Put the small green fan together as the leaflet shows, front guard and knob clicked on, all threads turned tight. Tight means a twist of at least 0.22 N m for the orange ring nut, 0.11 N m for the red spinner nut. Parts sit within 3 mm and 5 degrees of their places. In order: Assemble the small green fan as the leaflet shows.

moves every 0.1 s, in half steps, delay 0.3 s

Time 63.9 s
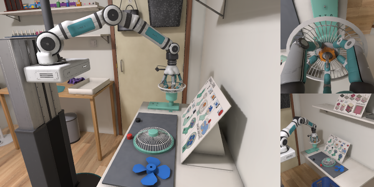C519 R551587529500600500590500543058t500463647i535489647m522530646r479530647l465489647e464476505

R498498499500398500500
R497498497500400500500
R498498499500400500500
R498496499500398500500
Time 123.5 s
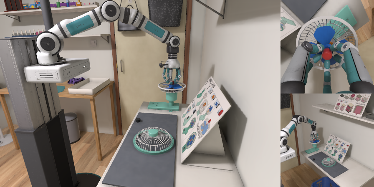C519 R552577528500600500521500598036t500474647i525492646m515521647r485521646l475492647e462471504

R497498497500398500500
R497498497500398500500
R498498499500398500500t500502500i499500500m499499500r501499500l501501500
R498498499500398500500t500505500i496501500m497496500r503496500l505502500
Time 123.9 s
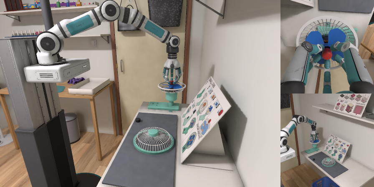C519 R552577528500600500446500584036t500474647i525492646m515521647r485521646l475492647e462471504

R498498499500400500500t500505500i495501500
R498498499500426500500t500505500i495501500m497496500r503496500l505502500
R498498499500466500500i495502500m497496500r503496500l505502500
Rt500500499i495502500m497496500r503496500l505502500
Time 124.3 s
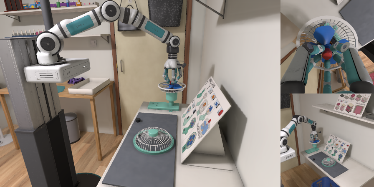C519 R552577528499600500402499522031t500477647i523493647m514520647r486519647l478493647e462471504

Ri495502500m500499500r503496500l501500500
Rt500508497i492503496m495493496r505493496l509503496
Rt500518492i480507487m487482487r512483487l521507486
Rt500523487i472509478m482476479r517477479l529510478
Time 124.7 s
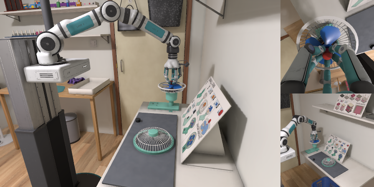C519 R552577528499600500400499498025t500478647i519494648m512517648r489516647l481494648e462472504

R497498497502528499500t500518490i476508483m485479484r514480484l524509483
R497496497502568499500i476507484m486479484
R497496497500594500500t500518490i475507483m486478484r513479484l524509484
R495496497500602500500t500520488i472508480m484475481r515477481l527510481
R495496497500602500500t500523486i470509477m483473478r517474478l530511478
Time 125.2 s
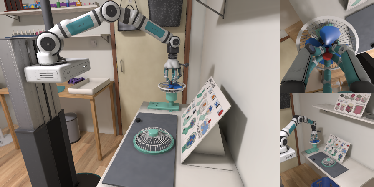C519 R552577529500600500400500506021t500482646i517495646m510516646r490515646l483494646e462472504

R495496497500602500500t500524485i468510475m482472476r518473476l531511476
R495496497500602500500
R495496497500602500500
R495496497500602500500
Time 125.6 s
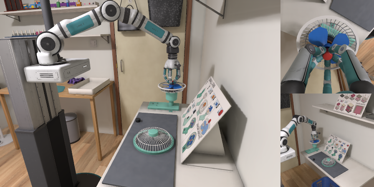C519 R552577528500600501431500572020t500482646i517495646m510516646r490515646l483494646e462471504

R495496497500602500500
R495496497500602500500
R496496499502602499500
R496496499502602499500i468509475m483471476l531512476
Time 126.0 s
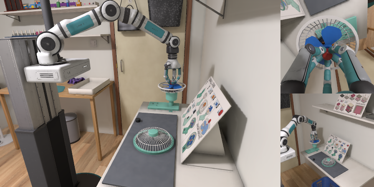C519 R552577528501600500501500600020t500482646i517495646m510516646r490515646l483494646e462471504

R496496499500602500500
R496496499500602500500
R496496499500602500500
R498496499502602499500
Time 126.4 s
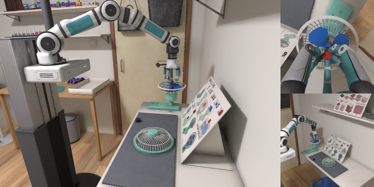C519 R552577528501600500571500571020t500482646i517495646m510516646r490515646l483494646e462471504

R498496499502602499500
R498496499500602500500
R498496499500602500500
R498496499500602500500
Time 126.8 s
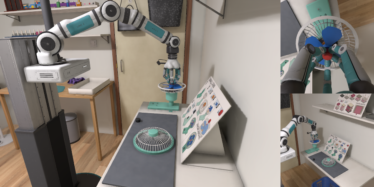C519 R552577528500600500600500501020t500482646i517495646m510516646r491515646l483495646e462471504

R498496499499602498500t500523485m483471476r517472476
R498496499499602498500
R498496499500602500500
R498496499500602500500
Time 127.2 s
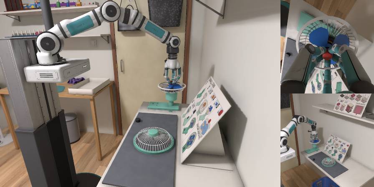C519 R552577528499600500572500431020t500482646i517495646m510516646r491515646l483495646e462472504

R497496497500602500500
R497496497500600500500
R497496497500602500500
R497496497499602498500
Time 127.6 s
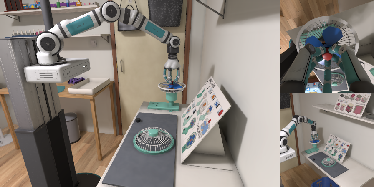C519 R552578528499600500503500400020t500482646i517495646m510516646r491515646l483495646e462472504

R497496497499600498500t500521487i470509478m484473479r515474479l528511479
R497496497500570500500t500510495i485504492m493486492r507487492l514505492
R497496497500528500500t500499500i499500500m500499500r501500500l501500500
Ri501500500m500501500r500501500l499500500
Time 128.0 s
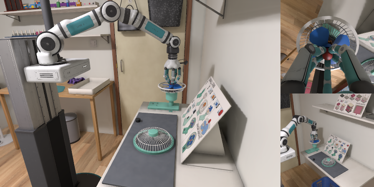C519 R552578529500600500432500426020t500482646i517495646m510515646r491515646l483495646e462472504

R498496499500496500500m500501500
R498496499500466500500t500500499i500500499m500500499r500500499l500500499
R497496497500426500500t500499499i501500499m501501499r499501499l499500499
R497496497500404500500t500495499i505498499m504503499r497504499l495499499
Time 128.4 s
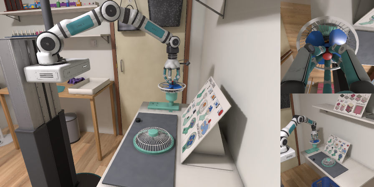C519 R552577528500600500413500451024t500480647i519494647m511517647r489516647l481494647e462471504

R496496499500400500500t500494500i506498500m504504500r496505500l494499499
R496498499500398500500m503503501
R498498499500398500500t500499501i502499501r498502501l498499501
R498498499500398500500
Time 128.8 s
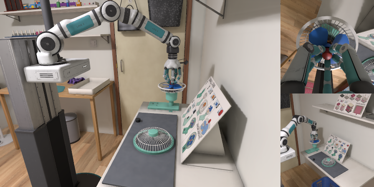C519 R552577528500600500444500417028t500478646i521494646m512518646r488518646l479493646e462472504

R498498499500398500500l500500501
R497496497500398500500r500499500
R497496497500398500500
R498498499500398500500
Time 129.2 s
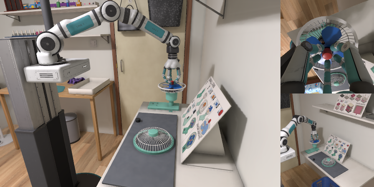C519 R552577528500600500518500402037t500474647i525492647m515521647r485522647l475492647e462472504

R498498499500398500500
R498498499500400500500
R497498497500400500500
R495498497500398500500
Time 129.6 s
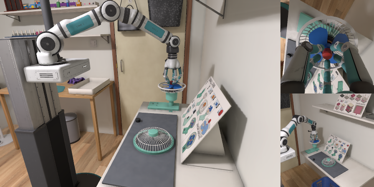C519 R552577528500600500582500443036t500474647i525492647m515521647r485521647l475492647e462471504

R496496499500398500500
R498496499500398500500
R498498499500398500500
R497498497500398500500
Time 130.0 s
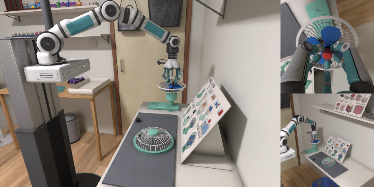C519 R552577528500600500599500516036t500474647i525492647m515521647r485521647l475492647e462471504

R497498497500398500500
R498498499500398500500
R496498499500398500500
R496496499500398500500
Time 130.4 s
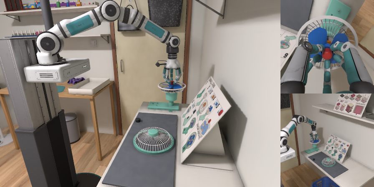C519 R552577528500600500559500581036t500474647i525492647m515521647r485521647l475492647e462471504

R498496499499398498500
R498498499499398498500
R497498497500400500500
R497498497500400500500
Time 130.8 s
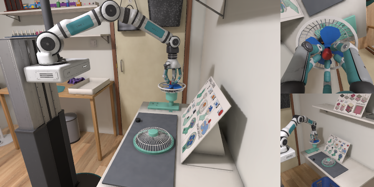C519 R552577528500600500485500599036t500474647i525492647m515521647r485521647l475492647e462471504

R498498499500398500500t500503500i497501500m498498500r501498500l503501500
R498498499500398500500t500505500i495502500m497495500r503496500l505502500
R498498499500402500500t500505500i495502500r503496500l505502500
R497498497500436500500t500505500i494502500m497495500r503496500l506502500
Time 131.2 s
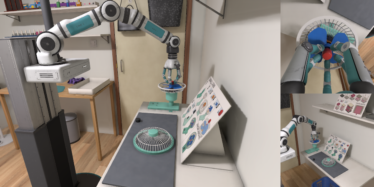C519 R552577528500600500421500561036t500474647i525492647m515521647r485521647l475492647e462471504

Rt500505500i494502500m496495500r503496500l506502500
Rt500500499i494502500m496495500r503496500l501500500
Rt500502499i497501499m498498499r501499499l503501498
Rt500511494i486504491m491488491r508489492l515505491
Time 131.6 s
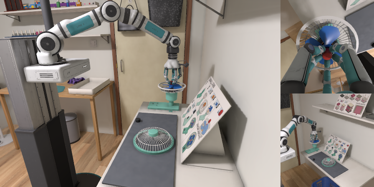C519 R552577528499600500400499499026t500479647i520494647m513517647r487517647l480493647e462472504

Rt500520489i475508482m485479483r515480484l527509482
R498498499500504500500t500523486i471509478m482476479r518476480l532511478
R498496499500538500500i471509479m482476479r518476480
R496496499501578498500m481476478r517476479l531511478
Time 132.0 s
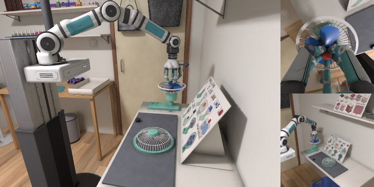C519 R552577528499600500400499498021t500481647i517495647m511514647r489515646l481493647e462472504

R496496499501598498500t500522486i470508478m481475478r517475479
R498496499500602500500t500524485i467509475m479473475r519473476l533512475
R498496499501602502500
R498494499500602500500m479474475
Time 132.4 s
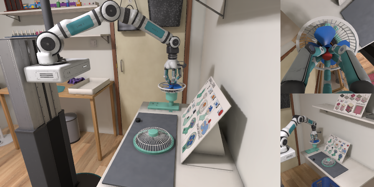C519 R552578528500600500407500537020t500482646i517495646m511514646r490515646l482493646e462471504

R498496499500602500500l533513475
R498496499500602500500
R498496499500602500500
R498496499500602500500
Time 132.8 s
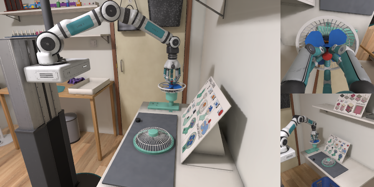C519 R552578528500600500459500591020t500482646i517495646m511514646r490515646l482493646e462472504

R497494497500602500500
R497494497499602498500
R497496497499602498500
R497496497500602500500
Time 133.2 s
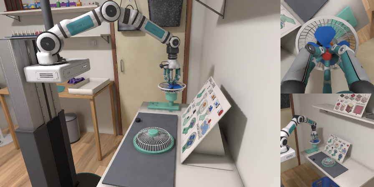C519 R552578528500600500535500594020t500482646i517495646m511514646r490515646l482494646e462472504

R497496497502602499500
R497496497500602500500
R497496497500602500500
R497496497500602500500i467508475m477474474r518472476l532513475
